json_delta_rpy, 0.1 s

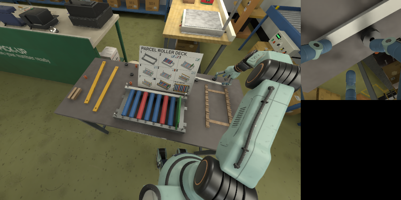R 601 -350 28, 27 7 -96, 93 25 28, 64, tips 0 -40 141, 35 20 142, -34 20 141. Base. Head 1 60. Camera 40 212 645, 50 1 -87, 2 -100 0

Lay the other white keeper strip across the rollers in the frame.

{"arm": {"position": {"x": -4.0, "y": -10.7, "z": 0.3}, "grip": 0.46}}
